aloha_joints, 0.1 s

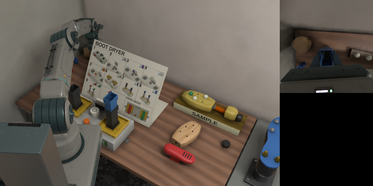R joints -9 79 -25 38 24 55 16, 814 -1 63, 19 -8 -98, -37 -93 0, 36. Torso joints 604. Base. Camera -573 -309 1059, 73 3 -68, 5 -100 1
[-0.157, 1.385, -0.444, 0.662, 0.419, 0.959, 0.276, 0.33, 0.604, 0.000, 0.000, 0.000]

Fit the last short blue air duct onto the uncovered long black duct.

[-0.170, 1.339, -0.445, 0.714, 0.416, 0.956, 0.273, 0.28, 0.604, 0.000, 0.000, 0.000]
